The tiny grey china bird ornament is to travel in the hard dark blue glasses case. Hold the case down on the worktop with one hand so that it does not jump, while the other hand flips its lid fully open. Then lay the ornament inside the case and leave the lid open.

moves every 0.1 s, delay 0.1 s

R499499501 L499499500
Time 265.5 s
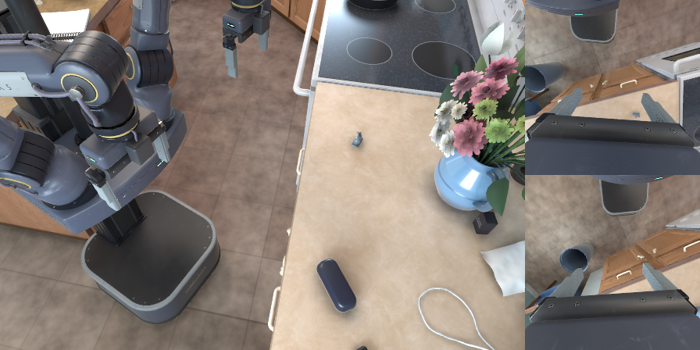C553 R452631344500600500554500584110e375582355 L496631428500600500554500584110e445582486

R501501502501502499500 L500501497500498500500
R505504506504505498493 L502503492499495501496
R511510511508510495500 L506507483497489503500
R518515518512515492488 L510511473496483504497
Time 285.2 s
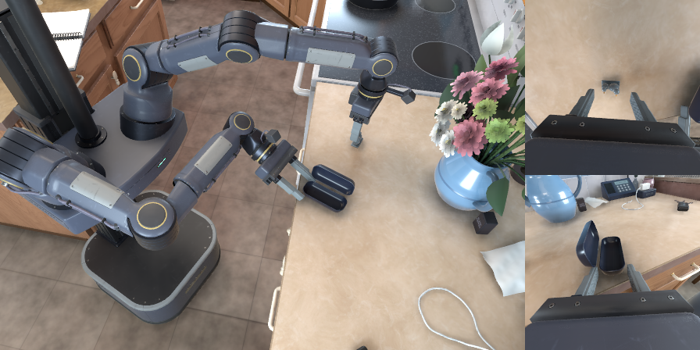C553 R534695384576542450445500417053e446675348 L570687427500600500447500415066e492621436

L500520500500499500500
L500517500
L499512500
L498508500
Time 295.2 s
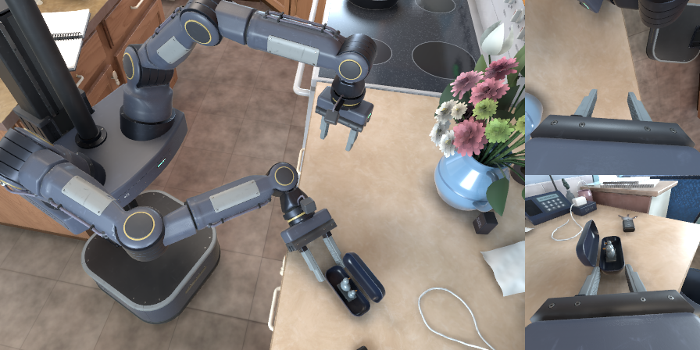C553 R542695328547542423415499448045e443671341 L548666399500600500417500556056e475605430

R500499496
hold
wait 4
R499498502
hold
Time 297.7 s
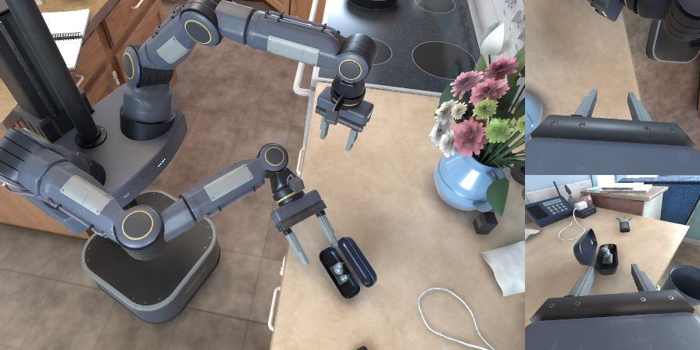C553 R535688339546542422414500449068e443670341 L548666399500600500417500556056e475605430

R488484518
R492489511
R496496505
hold
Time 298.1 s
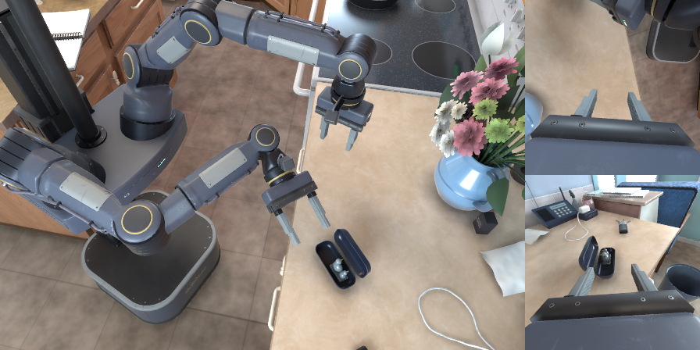C553 R531683345546542422414500449068e444667342 L548666399500600500417500556056e475605430

hold
hold
hold
R500502502502501501460
R502506504504502502460
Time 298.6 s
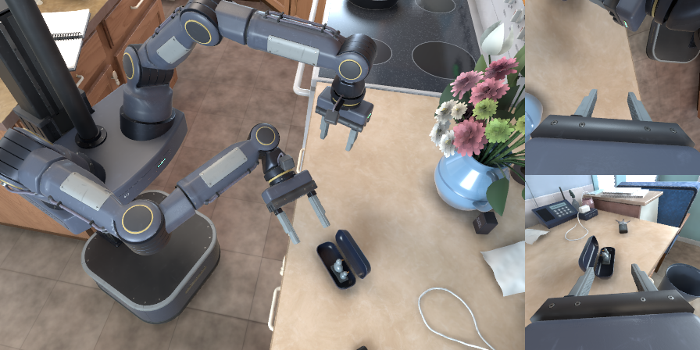C553 R531683346546542422414500449068e444666342 L548666399500600500417500556056e475605430

R505511508506504503460
R506514510508505504500
R507516511509505504460
R506516510508504504472
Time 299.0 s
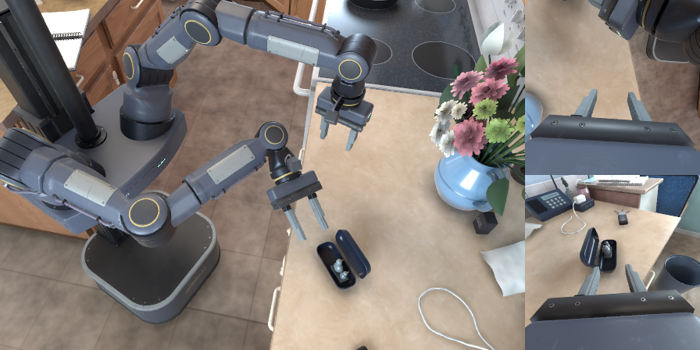C553 R533687348540550423411500454040e447667348 L548666399500600500417500556056e475605430

R506514508507504504500
R506512503506503503500
R506509496504502502500
R506506489
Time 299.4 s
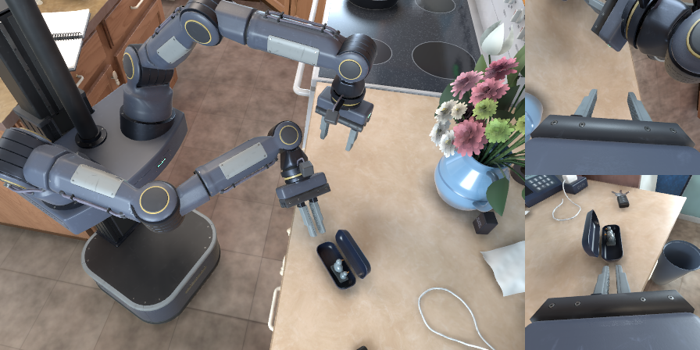C553 R536693351533560427409500459012e450668355 L548666399500600500417500556056e475605430

R505502485
R504501484
R504499481
R505499479
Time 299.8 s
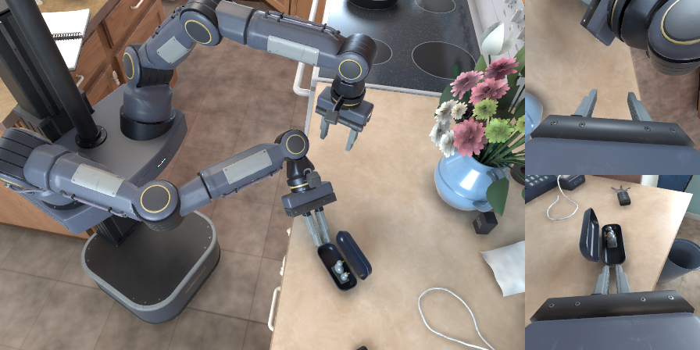C553 R539695346532561428409499459012e450668355 L548666399500600500417500556056e475605430

R505499477
R505499479
R505498479
R504498482
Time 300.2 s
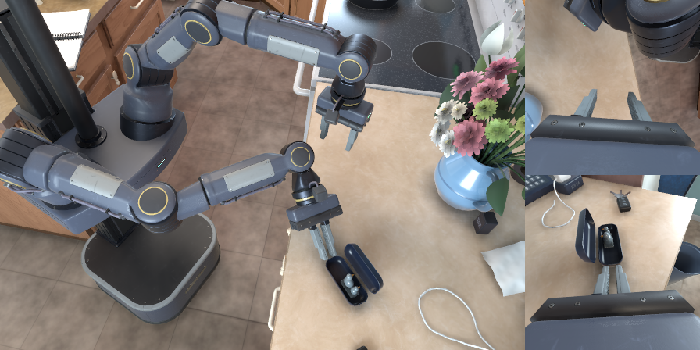C553 R542695337532561428409500459012e449667354 L548666399500600500417500556056e475605430

R501498489
R498496500500500499509
R493490512
R489484521500500500540
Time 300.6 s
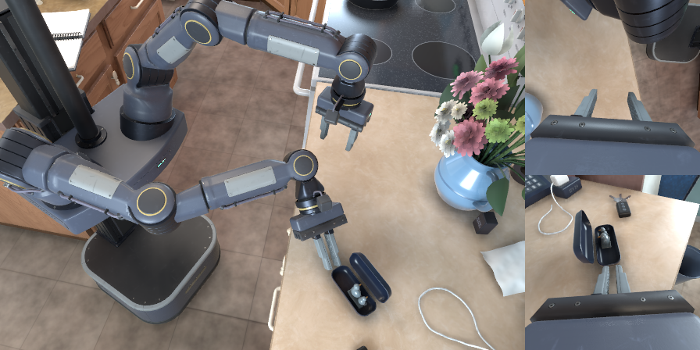C553 R543695333532561428409500459012e449666353 L548666399500600500417500556056e475605430

R486475528500500500540e502493503
R486470529500500500540e502491505
R488471525500500500532
R490477518
